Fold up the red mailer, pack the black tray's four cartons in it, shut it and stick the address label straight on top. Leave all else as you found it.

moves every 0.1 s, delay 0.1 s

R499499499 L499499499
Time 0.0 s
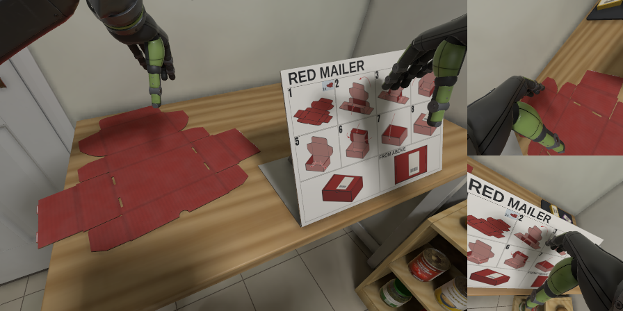C542 R572546333500600499497501600096t515488623i521606624m504606625r487607622l472604602e615505245 L465551355500600500503500400096t515512623i521394624m504394625r487393622l472396602e404532296 E499542

R499497499 L499497499
R499492499e500493500 L499492499e500493500
R499485499e500485500 L500485499e500485500
R499478499e500480500 L500479499e500480500
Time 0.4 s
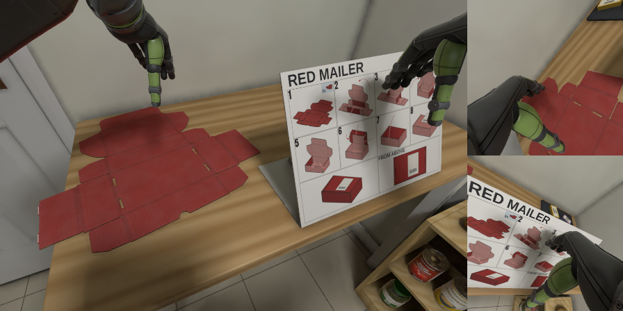C542 R572546333500600499497501600096t515488623i521606624m504606625r487607622l472604602e615506245 L465550355500600500503500400096t515512623i521394624m504394625r487393622l472396602e404533296 E499542

R500474499e499479500 L499475499e501478500
R500474499e499479500 L499474499e501478500
R499478499e500480500 L499477498e500480500
R499480499e500480500 L499480499e500481500
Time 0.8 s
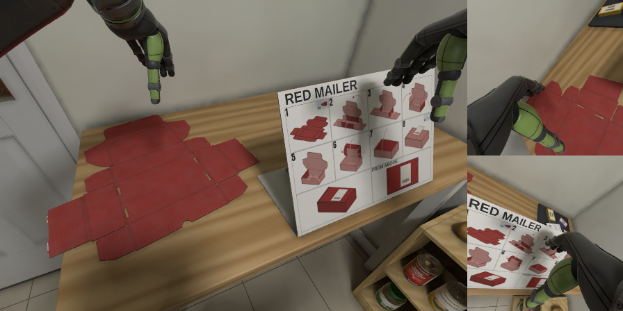C542 R572544333500600499497501600096t515488623i521606624m504606625r487607622l472604602e614506245 L465549355500600500503500400096t515512623i521394624m504394625r487393622l472396602e405532296 E499542

R499480499e500480500 L499480499e500481500
R499479498e500480500 L500480499e500480500
R499479498e501480500 L500480499e500480500
R500478499e500479500 L499478498e500479500
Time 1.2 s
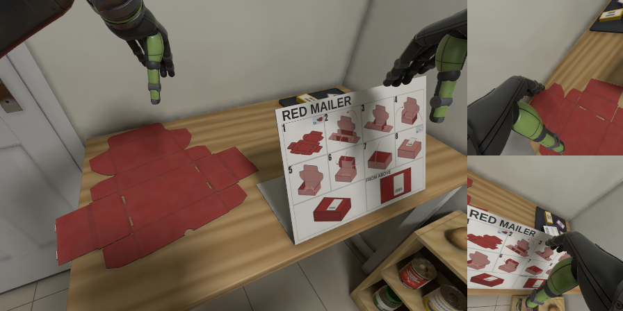C542 R572545333500600499497501600096t515488623i521606624m504606625r487607622l472604602e614505245 L465549355500600500503500400096t515512623i521394624m504394625r487393622l472396602e405532296 E499542

R500478499e500479500 L499478498e500479500
R499478499e500479500 L499478499e500479500
R499479499e500480500 L499480499e500480500
R499484499e501481500 L499484499e499482500
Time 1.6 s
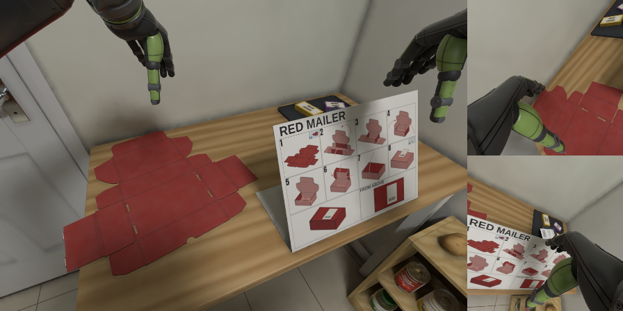C542 R572545333500600499497501600096t515488623i521606624m504606625r487607622l472604602e614506245 L465549355500600500503500400096t515512623i521394624m504394625r487393622l472396602e405532296 E499542

R499490498e502487500 L499490499e498488500
hold
hold
hold
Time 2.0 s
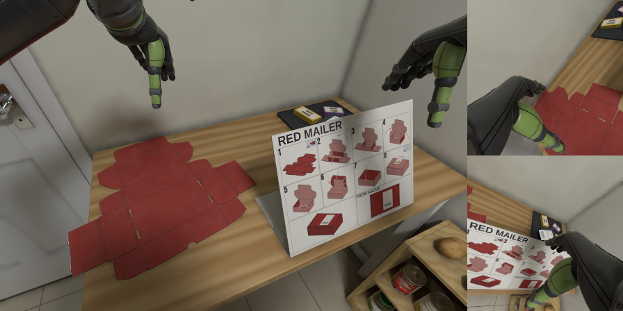C542 R572547333500600499497501600096t515488623i521606624m504606625r487607622l472604602e615505245 L465551355500600500503500400096t515512623i521394624m504394625r487393622l472396602e404532296 E499542

hold
R499498499
E505500
E523502
E552504
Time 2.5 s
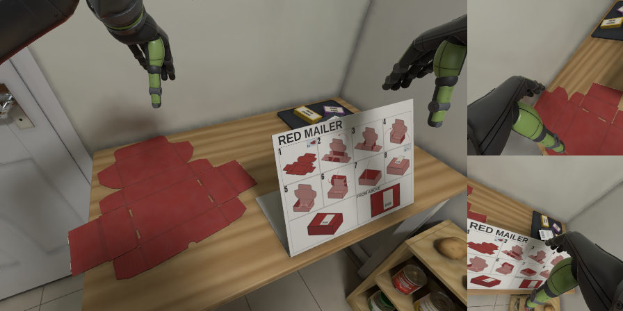C542 R572546333500600499498501600096t515488623i521606624m504606625r487607622l472604602e615505245 L466551355500600500503500400096t515512623i521394624m504394625r487393622l472396602e404532296 E499542

E585507
E614509
E636511
E648512
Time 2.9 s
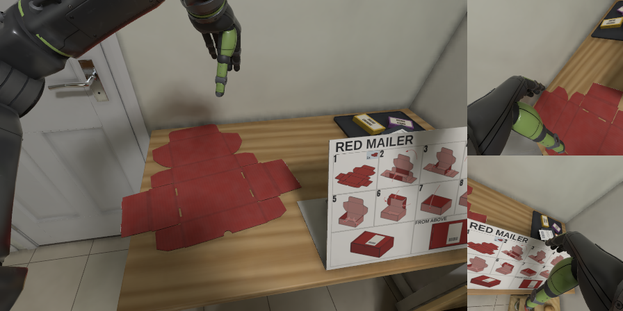C544 R600546306500600499528501596096t515488623i521606624m504606625r487607622l472604602e614504209 L506550359500600500472500404096t515512623i521394624m504394625r487393622l472396602e429532322 E517543

E651513
E644512
E626510
E600508
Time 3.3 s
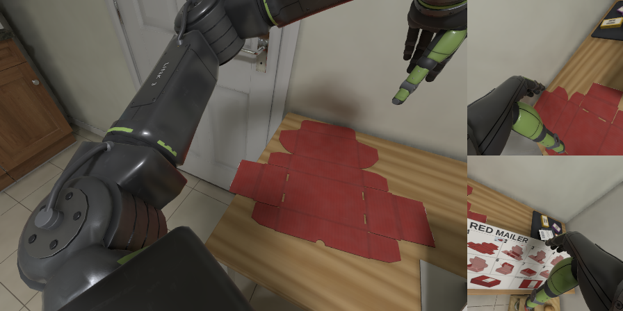C547 R627545231499600499580501559096t515488623i521606624m504606625r487607622l472604602e579503145 L583549330500600500420500440096t515512623i521394624m504394625r487393622l472396602e500530347 E554546

E566505
hold
hold
hold
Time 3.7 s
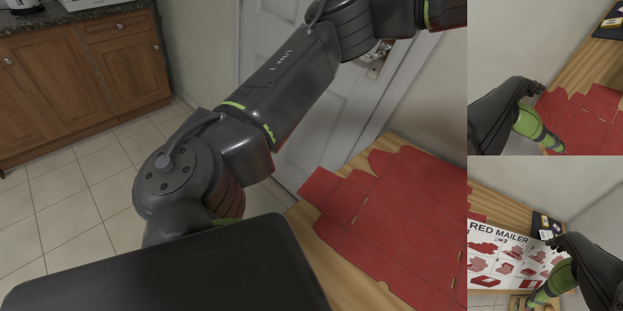C548 R620544187499600500596501528096t515488623i521606624m504606625r487607622l472604602e545503123 L613548295500600500404500472096t515512623i521394624m504394625r487393622l472396602e541530340 E574548

hold
hold
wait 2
E493501
E474502
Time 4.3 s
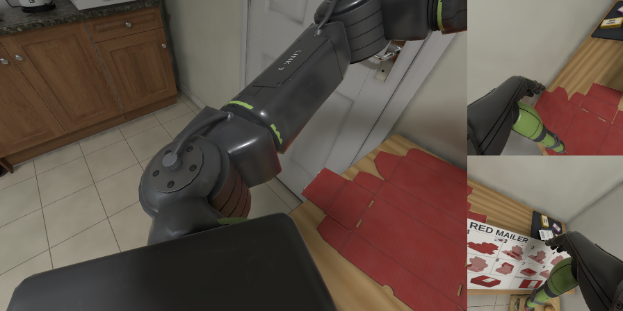C548 R619544185499600500596501526096t515488623i521606624m504606625r487607622l472604602e544503122 L614548294500600500404500473096t515512623i521394624m504394625r487393622l472396602e542530339 E575548

E444505
E412507
E383510
E362511
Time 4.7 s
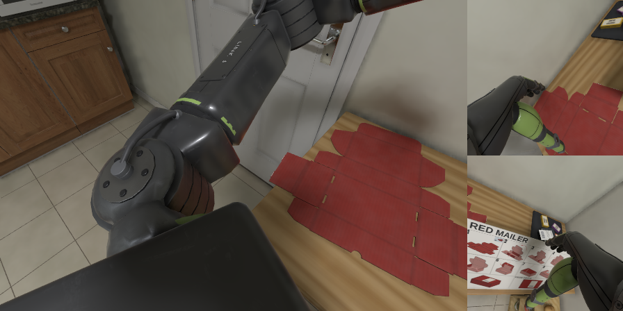C549 R626544217499600500586501550096t515488623i521606624m504606625r487607622l472604602e570502137 L594548321500600500414500449096t515512623i521394624m504394625r487393622l472396602e513529346 E560549

E350512
E349512
E360511
E380510
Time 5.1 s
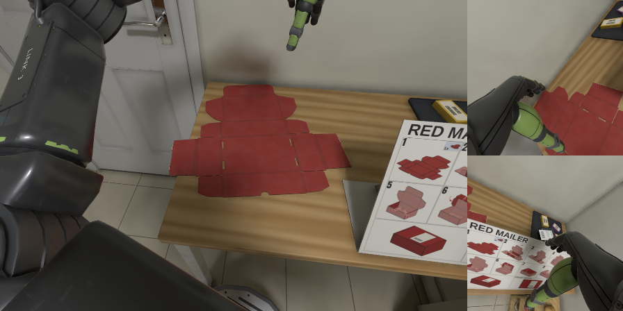C552 R609543296500600499539501592096t515488623i521606624m504606625r487607622l472604602e611501198 L521547360500600500461500408096t515512623i521394624m504394625r487393622l472396602e441528331 E523552

E409507
E443505
hold
hold
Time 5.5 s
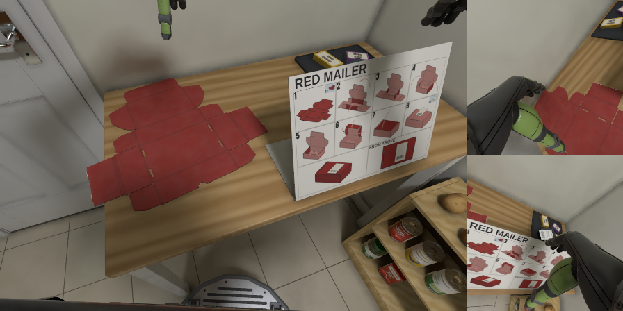C554 R576542332500600499502501600096t515488623i521606624m504606625r487607622l472604602e615501242 L471546358500600500499500400096t515512623i521394624m504394625r487393622l472396602e407528302 E501554

hold
hold
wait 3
B495502507
B485507522
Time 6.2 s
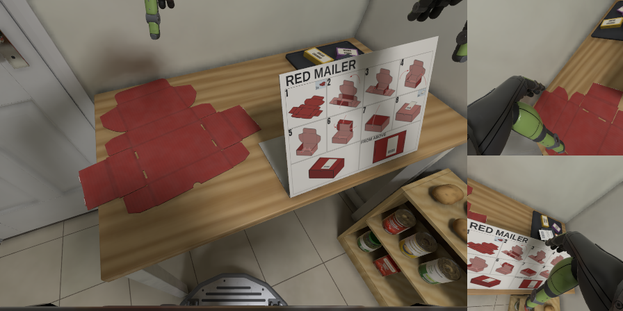C554 R574542334500600499500501600096t515488623i521606624m504606625r487607622l472604602e615501245 L468546358500600500501500400096t515512623i521394624m504394625r487393622l472396602e406528300 E500554

B474512540
B465516554
B459519561
B458519562
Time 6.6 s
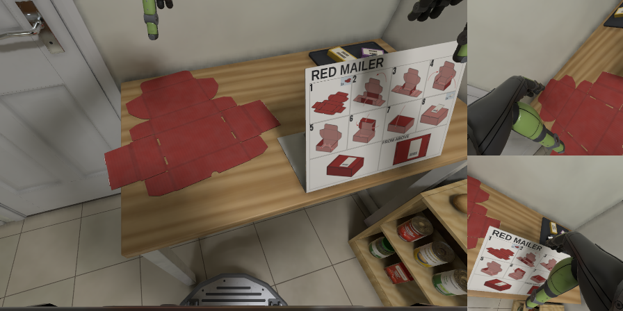C555 R573542333500600499500501600096t515488623i521606624m504606625r487607622l472604602e614500243 L467546357500600500501500400096t515512623i521394624m504394625r487393622l472396602e404528298 E500554

B462517557
B470513547
B480509532
B491504514
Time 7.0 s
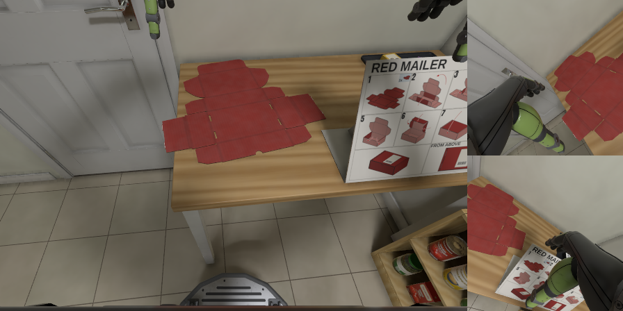C554 R574541334501600500500500600096t515488623i521606624m504606625r487607622l472604602e616501246 L468546358501600500501500400096t515512623i521394624m504394625r487393622l472396602e407528302 E500554

hold
hold
hold
hold
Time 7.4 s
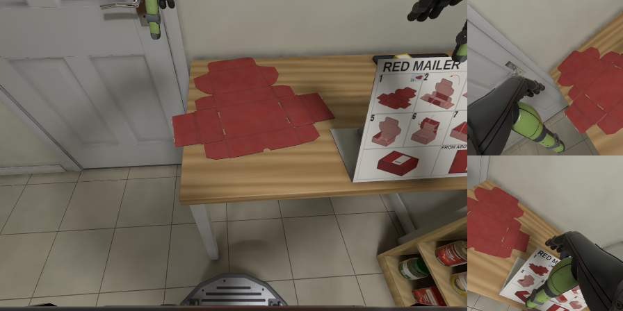C554 R574542334500600499500501600096t515488623i521606624m504606625r487607622l472604602e615501245 L468546358500600500501500400096t515512623i521394624m504394625r487393622l472396602e406528300 E500554

hold
hold
hold
hold
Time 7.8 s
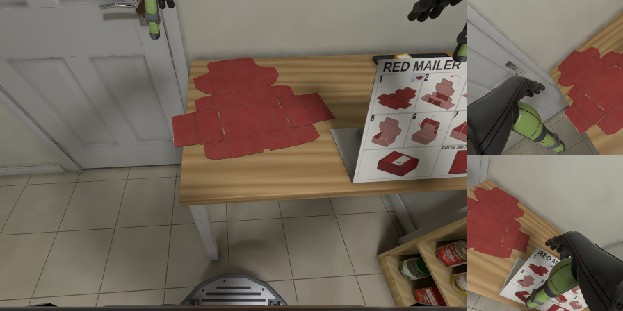C554 R574542334500600499500501600096t515488623i521606624m504606625r487607622l472604602e615501245 L468546358500600500501500400096t515512623i521394624m504394625r487393622l472396602e406528300 E500554

hold
hold
R500498498
R504498497501501500500
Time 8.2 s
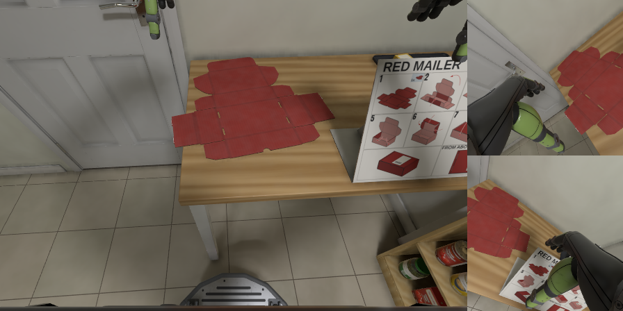C554 R574542334500600499500501600096t515488623i521606624m504606625r487607622l472604602e615501245 L468546358500600500501500400096t515512623i521394624m504394625r487393622l472396602e406528300 E500554

R509498496502501501500
R513499494502502501500e508508489
R518500492503502501500e509509485
R521500491504502502500e511514483
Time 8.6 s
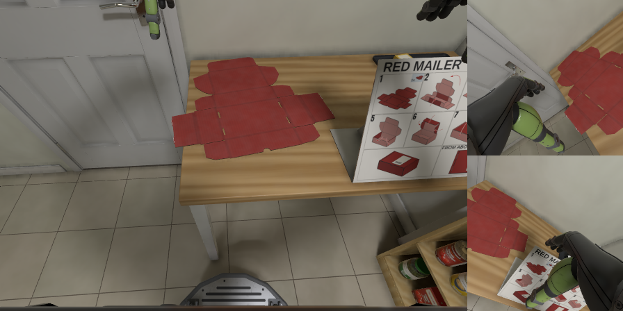C554 R578542333499600501501499600096t515488623i521606624m504606625r487607622l472604602e617503242 L468546358500600500501500400096t515512623i521394624m504394625r487393622l472396602e406528300 E500554

R521502491504502502500e513519483
R521505490504502502500e514523484
R519507490505501503500e515526484
R516509491505499504500e515530485
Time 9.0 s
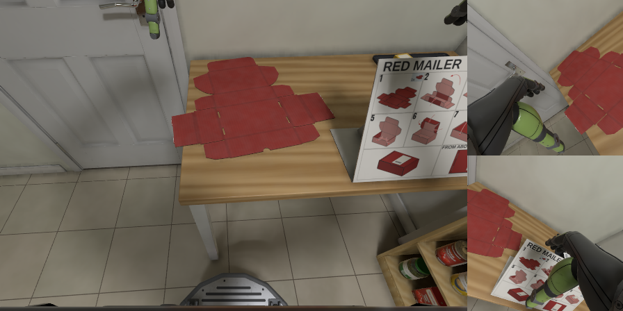C554 R587543330496600508505493600096t515488623i521606624m504606625r487607622l472604602e623511234 L468546358500600500501500400096t515512623i521394624m504394625r487393622l472396602e406528300 E500554

R511511493505498504500e515533489
R504514495505497504500e514536494
R497514498506495504500
R489514500506492503500e510537505
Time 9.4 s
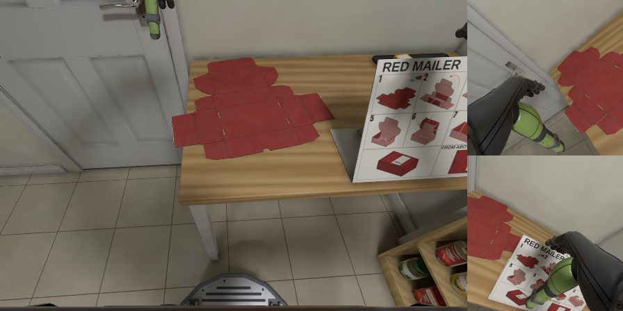C554 R592549327489598516503484599096t515488623i521606624m504606625r487607622l472604602e630526230 L468546358500600500501500400096t515512623i521394624m504394625r487393622l472396602e405528300 E500554

R482512502506491502500e508535510
R476510504506490502500e506533516
R471507505506488501500e504529520
R467503505507487500500
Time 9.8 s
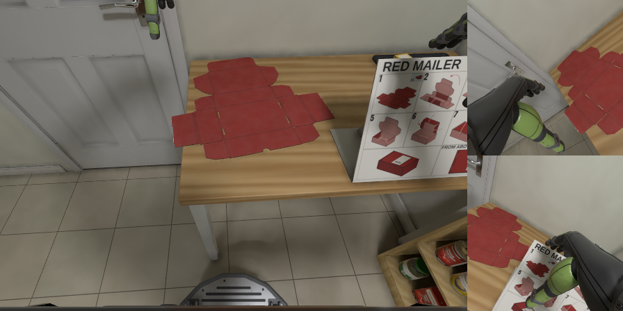C554 R585554329482596523490475596096t515488623i521606624m504606625r487607622l472604602e633542234 L468546358500600500501500400096t515512623i521394624m504394625r487393622l472396602e405528300 E500554

R464502505507488499500e500523526
R463499504507488498500e498518528 Le500498499
R464497502507488498500e497511525
R463494500507487497500e497508526
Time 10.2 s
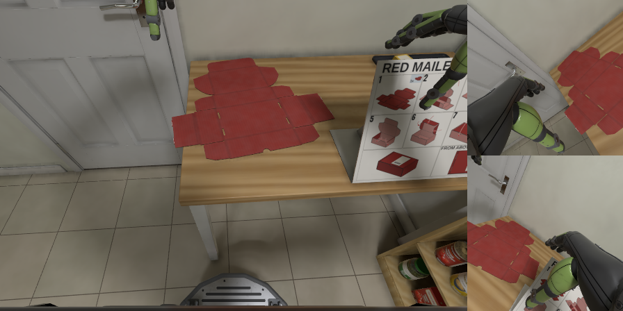C554 R571556331478593528473466590096t515488623i521606624m504606625r487607622l472604602e634552244 L468546358500600500501500400096t515512623i521394624m504394625r487393622l472396602e405528300 E500554

R467494499507489496500e496504524
R474496499506492497500e496502518
R479496498504493498500e497501514
R484496498503495498500e497500512
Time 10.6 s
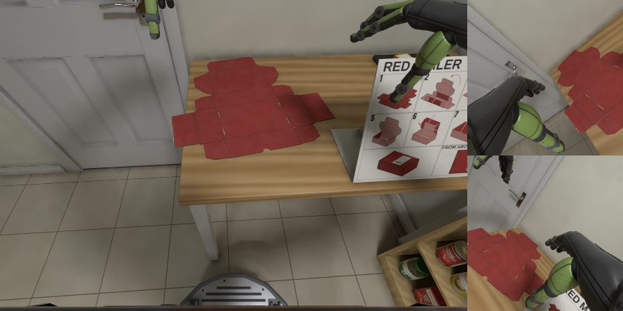C554 R557554332478591534457459581096t515488623i521606624m504606625r487607622l472604602e632554254 L468546358500600500501500400096t515512623i521394624m504394625r487393622l472396602e406527300 E500554

R490497498502497499500
R495499498
hold
hold
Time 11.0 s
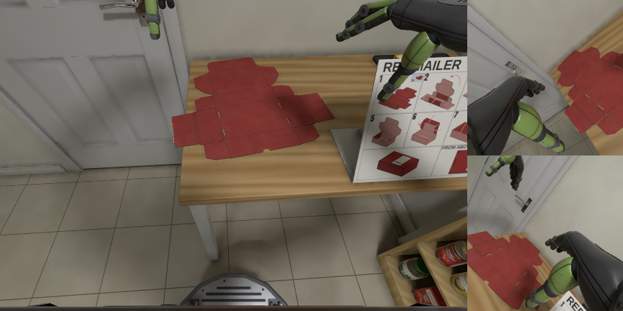C554 R552554332477591535452458577096t515488623i521606624m504606625r487607622l472604602e631554257 L468546358500600500501500400096t515512623i521394624m504394625r487393622l472396602e406527300 E500554

hold
hold
hold
R499498498
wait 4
Li501500500r500511501l500502501
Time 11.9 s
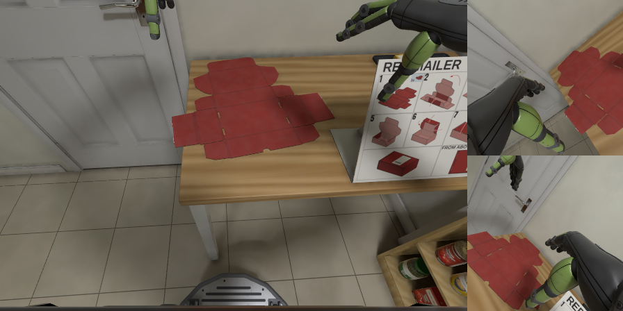C554 R552553331477591535452458577096t515488623i521606624m504606625r487607622l472604602e631554257 L468546358500600500501500400096t515512623i521394624m504394625r487393622l472396602e405527300 E500554

Li502500500m501500500r500542494l502524507
Li502500500m502500500r502563467l506554496
Lr503549448l507560468
Lr502521458l504536455
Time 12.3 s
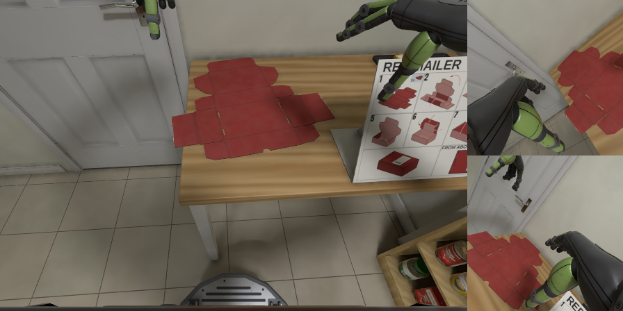C554 R552553331477591535452458577096t515488623i521606624m504606625r487607622l472604602e631554257 L468546358500600500501500400096t515512623i523395624m505394625r489452601l476440605e405527300 E500554

Ll501510466
Ll500499487
Lr500500498l501500497
Re498505504 Lr500500498l501500498
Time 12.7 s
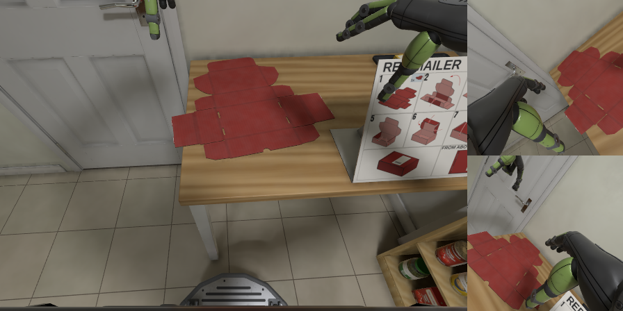C554 R552553331477591535452458577096t515488623i521606624m504606625r487607622l472604602e631554257 L468546358500600500501500400096t515512623i523394624m506394625r490461570l478462563e405527300 E500554

R498498499e497512509 Lr500500498
Re495515512 Lr500500498
R499499499e494519513 Ll500500499
Re492523515 Lr500499499
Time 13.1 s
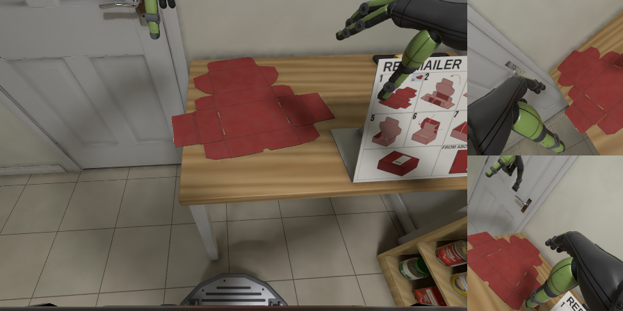C554 R552553331477591535452458577096t515488623i521606624m504606625r487607622l472604602e630558260 L468546358500600500501500400096t515512623i523394624m506394625r490461568l479462561e406527300 E500554

R499500499500500499500e489524518 Lr500499499l500499499
R499499499e486527521
Re482527523
Re479529524
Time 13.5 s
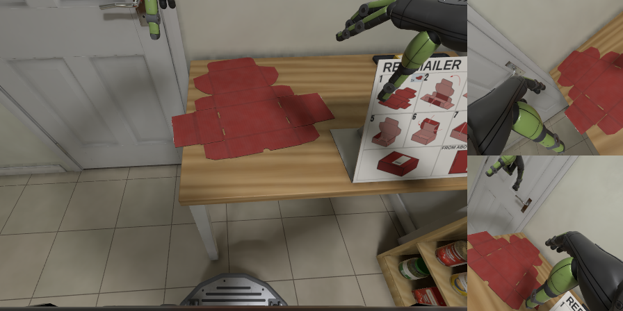C554 R552553331477591536452458577096t515488623i521606624m504606625r487607622l472604602e625569268 L468546358500600500501500400096t515512623i523394624m506394625r490460566l479461560e405527300 E500554

Re476528525
Re474526525
Re470524526
Re468522525
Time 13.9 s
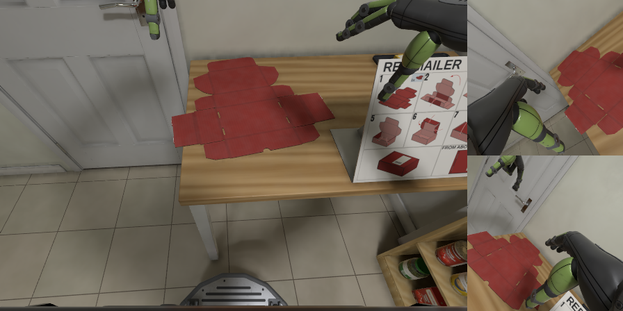C554 R552553331477591536452458577096t515488623i521606624m504606625r487607622l472604602e615581278 L468546358500600500501500400096t515512623i523394624m506394625r490460566l479461560e405527300 E500554

Re471516521
hold
R499499498
hold
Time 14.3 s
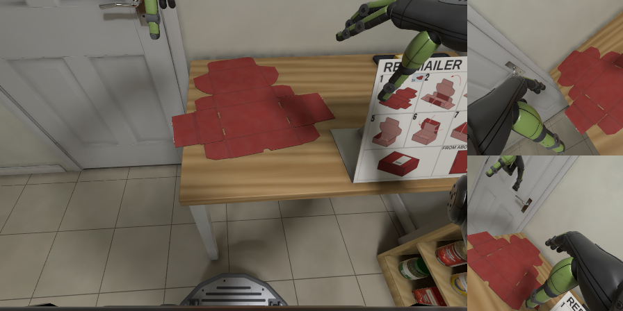C554 R552553331477591536452458577096t515488623i521606624m504606625r487607622l472604602e604588286 L468546358500600500501500400096t515512623i523394624m506394625r490460566l479461560e406527300 E500554

hold
hold
R501503522498504498500e506491500 L491514506499501500500
R503508544495508496500e505485505 L484530513499503500500
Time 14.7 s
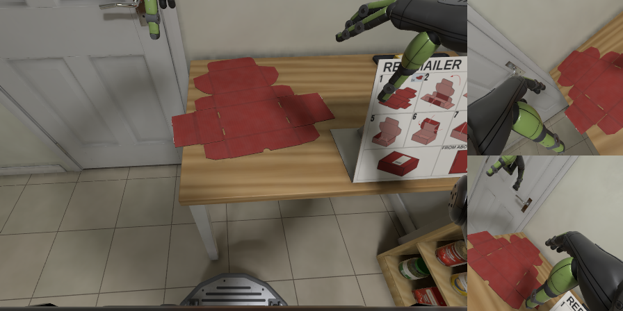C554 R552553332478591535452458577096t515488623i521606624m504606625r487607622l472604602e604587286 L468547358500600500501500400096t515512623i523394624m506394625r490460566l479461560e405527300 E500554

R503513551493510495500e495488512 L482538516498503500500
R503517550493511495500 L483538515498503500500
R502520548494511495500 L484537513498503500500
R502523545494512494500 L485537511499503500500
